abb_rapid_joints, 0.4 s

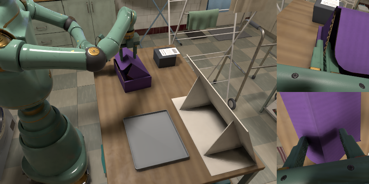R joints 84 15 -70 72 119 -127 8, 554 -81 168, -1 0 -100, 100 3 -1, 60. L joints 60 24 -89 107 14 -100 121, 550 60 104, 94 -1 -33, -1 -100 -2, 2. Torso joints 344. Base. Camera 324 -924 726, 24 70 -68, 95 -32 0
T_ROB_R: MoveAbsJ [84.1,14.6,-70.2,72.1,118.7,-127.3,7.6], vmax, fine, tool0;
T_ROB_R: g_MoveTo 60.2;
T_ROB_L: MoveAbsJ [60.1,24.2,-89.3,107.3,13.5,-99.7,120.7], vmax, fine, tool0;
T_ROB_L: g_MoveTo 2.0;
Set_torso [344.2];
Set_base [0.0,0.0,0.0];

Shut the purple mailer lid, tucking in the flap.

T_ROB_R: MoveAbsJ [84.0,14.6,-70.2,72.3,118.6,-127.2,7.6], vmax, fine, tool0;
T_ROB_L: MoveAbsJ [60.2,24.2,-89.1,107.3,14.2,-99.7,120.3], vmax, fine, tool0;
T_ROB_L: g_MoveTo 22.0;
